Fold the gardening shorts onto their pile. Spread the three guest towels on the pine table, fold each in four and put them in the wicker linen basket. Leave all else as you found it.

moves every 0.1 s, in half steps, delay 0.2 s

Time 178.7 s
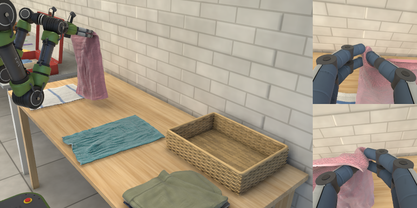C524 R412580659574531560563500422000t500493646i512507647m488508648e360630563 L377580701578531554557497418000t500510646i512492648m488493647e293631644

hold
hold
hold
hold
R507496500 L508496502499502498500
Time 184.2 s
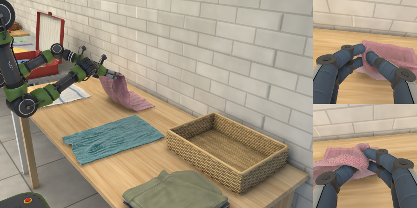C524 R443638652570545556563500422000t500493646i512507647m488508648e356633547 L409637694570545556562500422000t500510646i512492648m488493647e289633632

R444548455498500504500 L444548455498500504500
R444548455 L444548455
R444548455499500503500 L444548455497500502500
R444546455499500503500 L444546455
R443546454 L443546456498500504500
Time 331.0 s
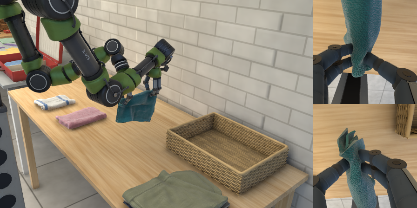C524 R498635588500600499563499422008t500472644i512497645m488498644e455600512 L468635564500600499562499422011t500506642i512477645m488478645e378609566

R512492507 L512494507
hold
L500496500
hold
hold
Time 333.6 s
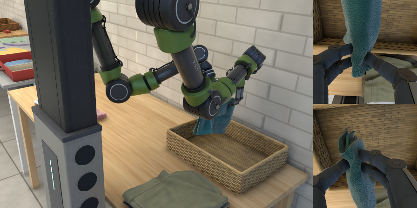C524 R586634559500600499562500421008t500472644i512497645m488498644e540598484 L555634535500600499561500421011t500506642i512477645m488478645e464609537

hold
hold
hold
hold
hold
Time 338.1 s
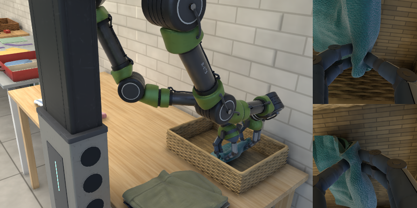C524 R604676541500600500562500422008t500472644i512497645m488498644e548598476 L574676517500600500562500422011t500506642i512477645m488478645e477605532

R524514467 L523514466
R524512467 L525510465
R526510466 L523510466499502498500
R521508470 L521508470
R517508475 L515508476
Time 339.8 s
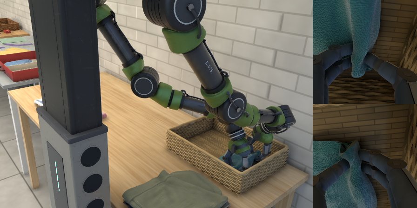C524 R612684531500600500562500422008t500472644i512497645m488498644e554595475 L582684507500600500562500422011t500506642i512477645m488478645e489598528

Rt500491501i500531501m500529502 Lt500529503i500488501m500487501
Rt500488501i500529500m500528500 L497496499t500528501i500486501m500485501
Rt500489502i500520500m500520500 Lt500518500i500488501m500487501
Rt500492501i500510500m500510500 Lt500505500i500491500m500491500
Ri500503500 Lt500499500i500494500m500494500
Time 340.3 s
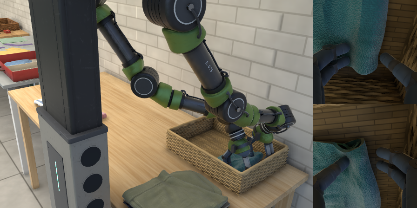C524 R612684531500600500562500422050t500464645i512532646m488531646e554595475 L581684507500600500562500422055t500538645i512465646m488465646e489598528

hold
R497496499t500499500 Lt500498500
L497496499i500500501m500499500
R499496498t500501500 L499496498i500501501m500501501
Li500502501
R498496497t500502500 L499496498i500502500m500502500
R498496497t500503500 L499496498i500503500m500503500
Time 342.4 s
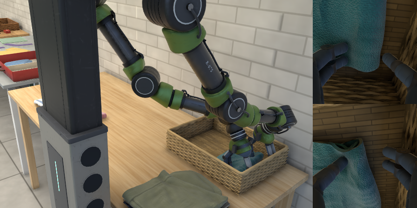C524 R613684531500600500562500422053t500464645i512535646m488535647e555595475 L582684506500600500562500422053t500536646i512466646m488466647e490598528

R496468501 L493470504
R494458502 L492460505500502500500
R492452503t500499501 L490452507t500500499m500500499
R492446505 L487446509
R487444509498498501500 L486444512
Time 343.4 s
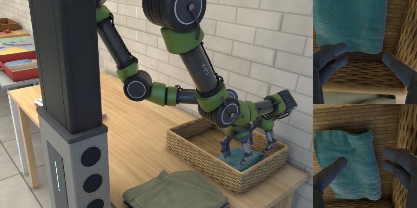C524 R610667533500600499563500422054t500464646i512535646m488535647e548599473 L578667509500600500562500421054t500536645i512465646m488465646e481603529

R473454520 L472456519
R469456523 L470456520500498500500
R468460524 L468460521
R469464523 L471464521
R474470519 L476470518
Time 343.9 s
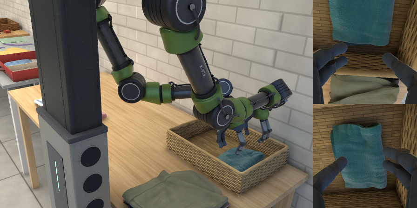C524 R604658537500600500562500422054t500464646i512535646m488535647e545601473 L573658513500600500562500422054t500536645i512465646m488465646e475605531

R478478514 L480478513
R487486509 L487486509
L491492504
hold
hold
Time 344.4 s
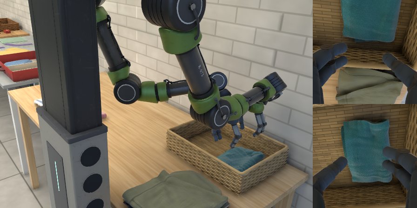C524 R600654540500600500562500422054t500464646i512535646m488535647e543602473 L569654516500600500562500422054t500536645i512465646m488465646e472607532

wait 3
L499496498
R497496499
hold
hold
R500502500t500504500i500496500m500496500
R505510497t500505500i500495500m500495500
R509518496t500505500m500495500
R513526494t500506500i500495500m500495500
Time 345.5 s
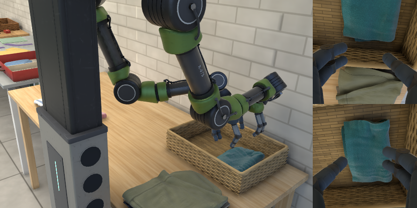C524 R601655540500600500562500422051t500465646i512534646m488534647e543601474 L569654516500600500562500422054t500536645i512465646m488465646e472607532

R516532492502500499500i500495500m500495500
R516538492t500503499i500498500m500498500
R516540492t500511497i500492498m500492498
R514540493t500504499i500498500m500497500
R513542494500498500500t500508498i500494499m500493499
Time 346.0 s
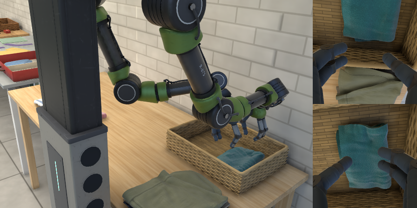C524 R604662539500600500562500422038t500472645i512528646m488527647e546600474 L569654516500600500562500422054t500536645i512465646m488465646e472607532

R509542496t500495501i500502501m500502501
R508542497
R507542496
R507542496
R505542497
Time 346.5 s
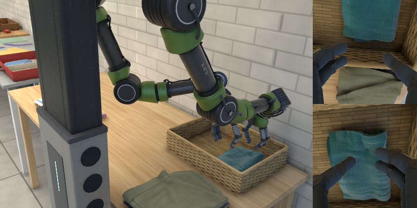C524 R607671538500600500563500422032t500475645i512525646m488524646e548599475 L569654516500600500562500422054t500536645i512465646m488465646e472607532

R503540498
R502538499
R500530500
R499524498
hold
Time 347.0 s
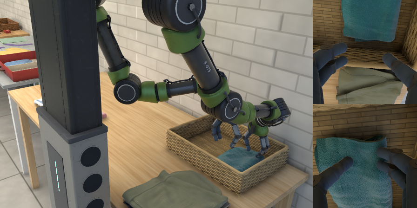C524 R609681538500600500563500422036t500473645i512526646m488525647e553595477 L569654516500600500562500422054t500536645i512465646m488465646e472607532

R497504499
hold
Rt500500501
hold
hold
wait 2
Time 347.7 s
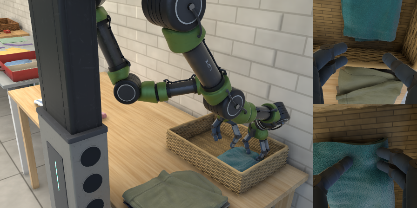C524 R609684538500600500563500422036t500473645i512526647m488527647e554595478 L569654516500600500562500422054t500536645i512465646m488465646e472607532

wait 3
Rm500501500
Ri500499501
Rt500500499
hold
Ri500499500
hold
Ri500499499m500499500
Rt500495500i500504499m500504500
R496498498t500485500i500515499m500514500
R498498497t500483500i500517499m500517499
R498498494t500485500i500516499m500516499
R500496493t500490500i500507500m500512500
R500496493i500500501m500503501
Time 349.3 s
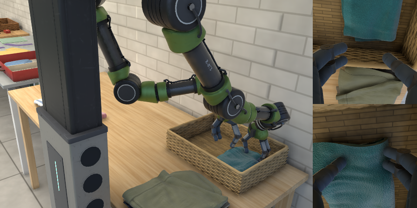C524 R609684537500600500563500422066t500458645i512541646m488540646e554595478 L569654516500600500562500422054t500536645i512465646m488465646e472607532

R501496494t500506500i500494501m500494501
R501498494t500520498i500486499m500483499
R503498493t500530495i500479497m500477497
R503498493t500502500i500498500m500498500
R503496493t500507499i500492499m500493499
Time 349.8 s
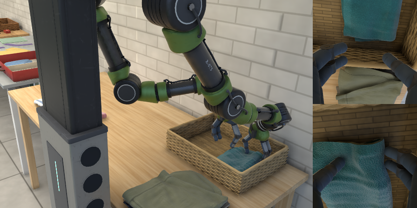C524 R610684536500600500563500422053t500465644i512535646m488535646e554594477 L569654516500600500562500422054t500536645i512465646m488465646e472607532

R501496494t500510499i500489499m500490499
R499498496t500510499i500490499m500490499
Rt500504500i500495500m500496500
Rt500500501i500498501m500498501
Rt500499501i500499501m500500501
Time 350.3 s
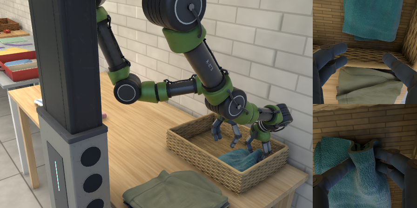C524 R611684535500600500563500422025t500479643i512521646m488522646e555594477 L569654516500600500562500422054t500536645i512465646m488465646e472607532

Rt500499502i500500501
hold
Rt500499501
Rt500497501i500502501m500502501
Rt500487501i500512501m500512501
Rt500476501i500524501m500523501
Rt500474500i500525500m500524500
Rt500478499i500518499
Rt500484498
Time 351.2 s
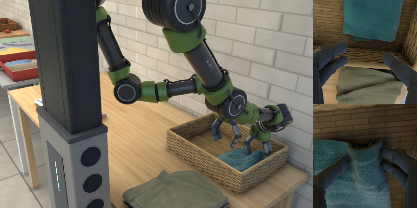C524 R611684535500600500563500422063t500460646i512540648m488540647e555594477 L569654516500600500562500422054t500536645i512465646m488465646e472607532

Rt500489498
Rt500493499
hold
Rt500499501
R496496501t500501501
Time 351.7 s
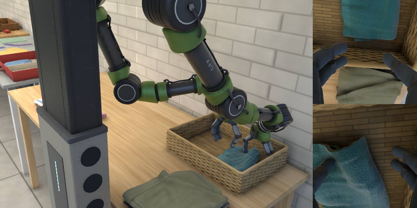C524 R611685535500600500563500422088t500443645i512549647m488548647e555594477 L569654516500600500562500422054t500536645i512465646m488465646e472607532

Rt500503501
Rt500504501
R496496501t500505501
R496496501
R496496501t500505500
R496496501
R496496501t500504500
R496496501
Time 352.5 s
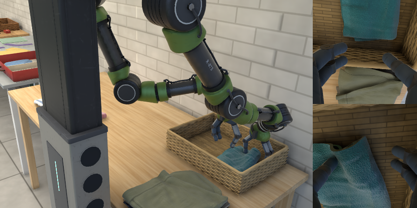C524 R610684536500600500563501422082t500450645i512549647m488548647e555594477 L569654516500600500562500422054t500536645i512465646m488465646e472607532

R496496501
R496496501
R497496502
hold
R496496501
R496496501
Rt500499500
Rt500499500
hold
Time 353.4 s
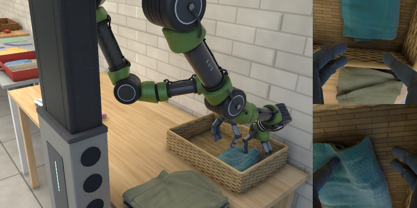C524 R610684536500600500563500422080t500451646i512549647m488548647e555594477 L569654516500600500562500422054t500536645i512465646m488465646e472607532

Rt500499500
hold
Rt500498500
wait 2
R496486501
R496474501
R496464501499502498500
R496460501
R496460501
R494462499
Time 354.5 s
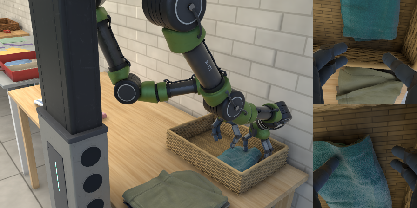C524 R610681536500600500563500422082t500450646i512549647m488548647e552596476 L570654516500600500562500422054t500536645i512465646m488465646e472607532

R494466502
R493472504
R493478507
R493480507
R493484504
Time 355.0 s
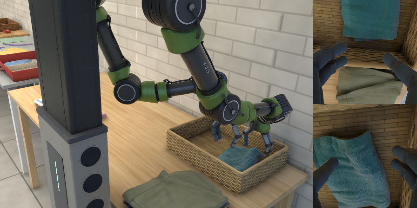C524 R609675536500600500562500422082t500450646i512549647m488548647e550598475 L569654516500600500562500422054t500536645i512465646m488465646e472607532

R494490502
hold
hold
hold
R497496499499500498500t500508500i500492500m500492500
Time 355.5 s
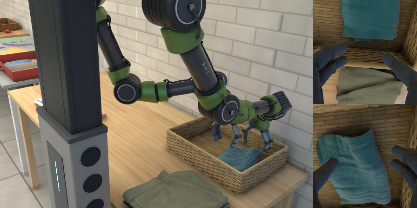C524 R608673537500600500562500422082t500450646i512549647m488548647e549598475 L569654516500600500562500422054t500536645i512465646m488465646e472607532

R500494500498500497500t500512500i500488500m500488500
R500494500494500494500t500512500i500488500m500488500
R500494500491500494500t500512500i500488500m500488500
R501494497490500492500t500512500i500488500m500488500
R501492497490500492500t500512500i500488500m500488500
R501494497489498490500t500512500i500488500m500488500
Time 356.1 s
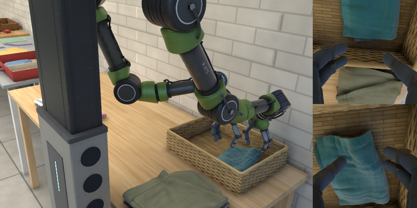C524 R609672537503600496562495422053t500464646i512535647m488534647e549598476 L569654516500600500562500422054t500536645i512465646m488465646e472607532

R502494499487496492500t500513500i500488500m500487500
R502494499487494492500m500492500
R503494498487492494500t500508497i500494498m500494498
R501496497488490496500t500503500i500497500m500496500
R501496497487488499500t500506498i500496499m500495499
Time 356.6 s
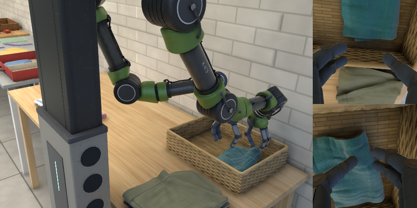C524 R610672537510599487564484425018t500482645i512518646m488518647e549597478 L569654516500600500562500422054t500536645i512465646m488465646e472607532

R501498497487488499500t500514495i500489497m500489497
R502496499487486502500t500501500i500499500m500499500
R499498498484484501500t500507498i500494498m500494498
R499498498486484500500t500493504i500503502m500504502
R499498498488488500500
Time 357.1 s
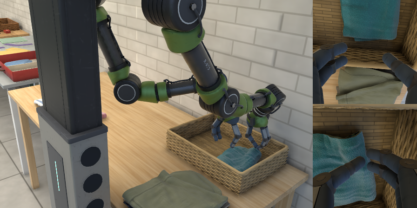C524 R611672536511597479571477433004t500490643i512512645m488511645e552594482 L569654516500600500562500422054t500536645i512465646m488465646e472607532

hold
hold
R496496498t500499500
hold
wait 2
L491496504
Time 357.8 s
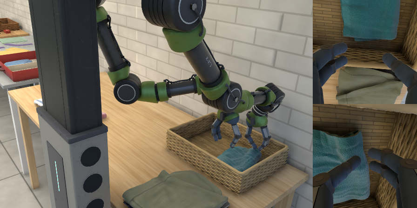C524 R611672536512596474574474438011t500485646i512513646m488514647e553592485 L569654516500600500562500422054t500536645i512465646m488465646e472607532

R497496499502500499500 L482496505
R497496499501502497500 L469496508
L461496509
R496496498499504496500 L453498512
R498498497499504496500 L445498515
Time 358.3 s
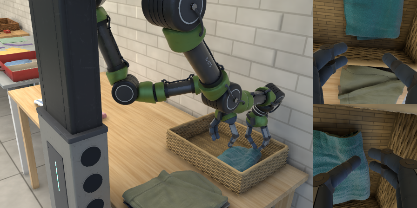C524 R611672536513596475574474438011t500485646i512513646m488514647e553592484 L567654517500600500562500422054t500536645i512465646m488465646e470607532

R499500498498504494500 L441498515
R499500498498506494500 L438498515
R499500498497506492500 L438498515
R501500497499506491500 L438498515
R501500497498506489500 L438498515
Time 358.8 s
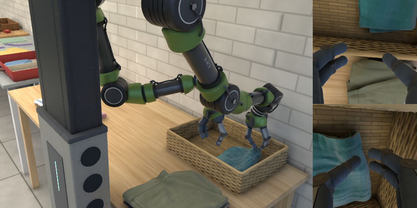C524 R611673535516595473570470435011t500485646i512513646m488514647e551593484 L554654520500600500562500422054t500536645i512465646m488465646e457611533

R499502498498508489500 L436498516
R499502498495508489500 L436498516
R501504497494508487500 L436498516
R501506497493508486500 L438500515
R501508497492506484500 L438500515
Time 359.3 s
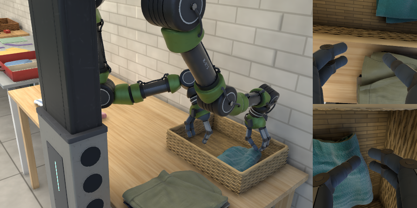C524 R612674535521593469564463433011t500485646i512513646m488514647e549595483 L541654523500600500562500422054t500536645i512465646m488465646e444612533

R501510497493506486500 L438502515
R501510497493504486500 L438502515
R499514498495504489500 L439504513
R499516498495504492500 L440504511
R499518498496504493500 L444504510
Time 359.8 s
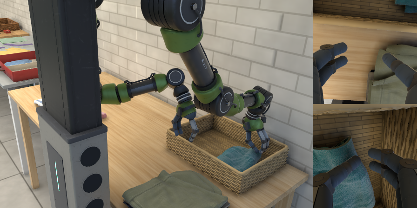C524 R613677535529588464557453432011t500485646i512513646m488514647e547595484 L528655527500600500562500422054t500536645i512465646m488465646e432612532

R499518498 L452504510
R497516499 L462504508
R497512499 L470502505
R497508499 L482500502
R499502498
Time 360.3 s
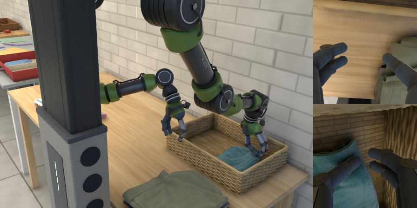C524 R613681535531587461554450432011t500485646i512513646m488514647e548594486 L519657529500600500562500422054t500536645i512465646m488465646e423611530

hold
Rt500499500
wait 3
R499498498503500501500
R498500497504500502500
R499502496508500504500
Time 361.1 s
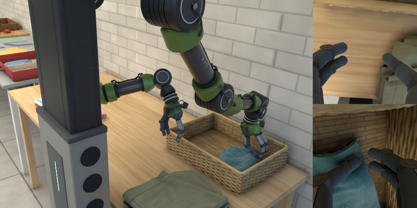C524 R613682535531587462554451432011t500485645i512513646m488514647e548594486 L518657529500600500562500422054t500536645i512465646m488465646e422611530

R499504496508500504500
R501504494509502506500
R499502496506502506500
R503500493
R505498489
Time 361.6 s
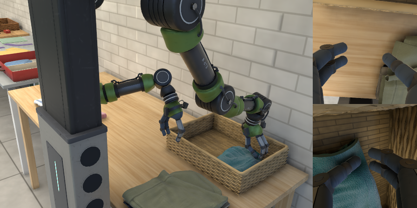C524 R613683534528590466556456429011t500485645i512513646m488514647e549594485 L518657529500600500562500422054t500536645i512465646m488465646e422611530

R507498486
R507498486
R507498486499500498500
R508496487
R508496487
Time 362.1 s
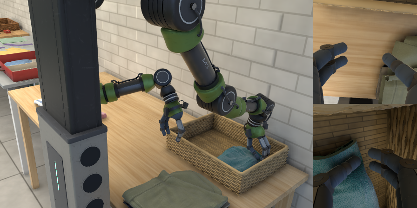C524 R615683532527590466556457429011t500485645i512513646m488514647e549594484 L518657529500600500562500422054t500536645i512465646m488465646e422611530

R508496487499498498500
R507496486
R507496486499500498500
R507496486
R508496487499500498500
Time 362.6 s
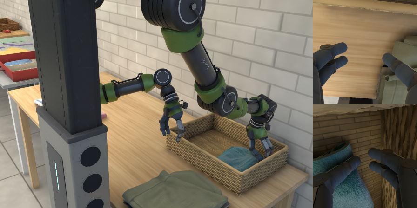C524 R617683529528590466556456430012t500485645i512513646m488514647e550595483 L518657529500600500562500422054t500536645i512465646m488465646e422611530

R508496487497500499500
R508496487
R505496489499500498500
R501496494
hold
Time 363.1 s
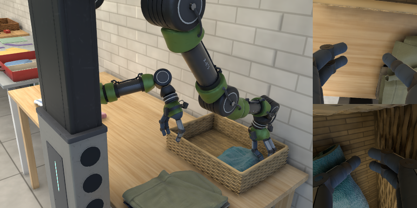C524 R619683527528589465556455430012t500485645i512513646m488514647e551594482 L518657529500600500562500422054t500536645i512465646m488465646e422611530

hold
hold
R497490499502500503500t500496500i500505500m500505500
R497482502507500507500t500490500i500511500m500510500
R495472503512500511500i500510500
R492466505517500515500
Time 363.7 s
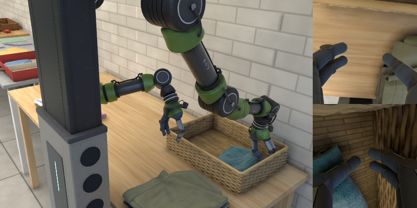C524 R619683527528589465556455430016t500483645i512515646m488516647e551595482 L518657529500600500562500422054t500536645i512465646m488465646e422611530

R490466507521500517500m500503500
R489468509522500519500
R489472512523500521500
R489476512525500520500
R488480515525498520500
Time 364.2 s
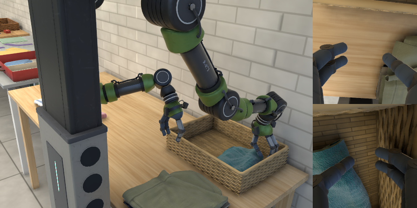C524 R617677529517596478560472425032t500475645i512524647m488524647e551596478 L518657529500600500562500422054t500536645i512465646m488465646e422611530

R487482513525498520500
R488486515525498520500
R489492512525500520500
R490498511525502520500
R491502508522502519500
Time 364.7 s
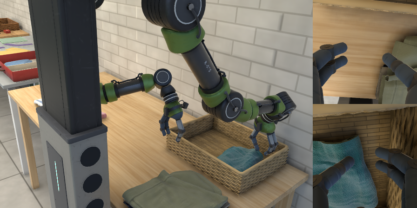C524 R615674533503600495563494423032t500475645i512524647m488524647e554595476 L518657529500600500562500422054t500536645i512465646m488465646e422611530

R494504506519502514500
R495504503514502510500
R494502502509502506500
hold
R497496499
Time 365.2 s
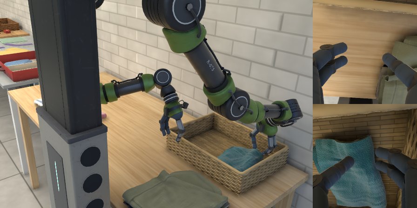C524 R613675535492599509562512422032t500475645i512524647m488524647e557594475 L518657529500600500562500422054t500536645i512465646m488465646e422611530

hold
hold
R499502498
R499508496
R501514494501498502500
R500518493
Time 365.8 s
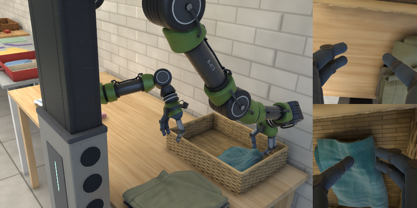C524 R613676535491599511561514422032t500475645i512524647m488524647e558593475 L518657529500600500562500422054t500536645i512465646m488465646e422611530

R500520493503500501500
R502524492503500501500
R502522492503500501500
R502520492503500501500
R500518493
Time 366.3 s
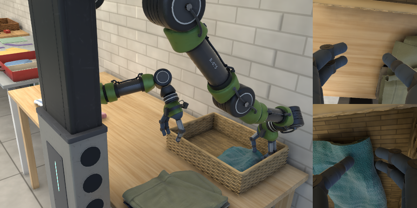C524 R614681534490599512562516423032t500475645i512524647m488524647e563589476 L518657529500600500562500422054t500536645i512465646m488465646e422611530

R500514493501500502500
R498508494501500502500
hold
Rt500501500
hold
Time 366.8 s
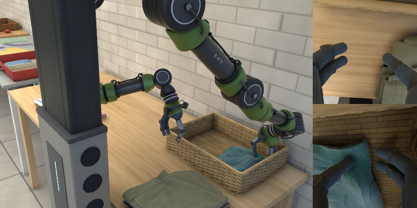C524 R615685533489599513562517423033t500474646i512524647m488524647e568584478 L518657529500600500562500422054t500536645i512465646m488465646e422611530

hold
hold
R494496499t500502500
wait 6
Re501502502 L497496499
Re487522494 Le503510501
Re475546488 Le504520499
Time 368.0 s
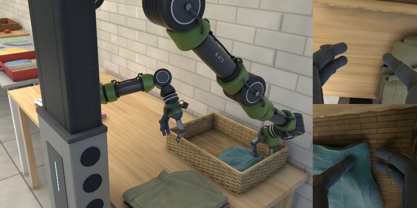C524 R615685533489598514561518423032t500475646i512524647m488524647e569583478 L518657529500600500562500422054t500536645i512465646m488465646e422611530

Re465566483 Le507530500
Re465574483 Le508540502
Re467576483 Le511546502
Re472572487 Le513550501
Re478566488 Le513548501
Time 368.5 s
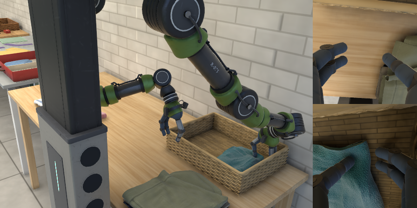C524 R615685533489598514561518423032t500475646i512524647m488524647e562596475 L518657529500600500562500422054t500536645i512465646m488465646e422617530

Re483556492 Le513544501
R496498498e489544495 L497498499e511536502
Re493530497 Le510528501
hold
hold
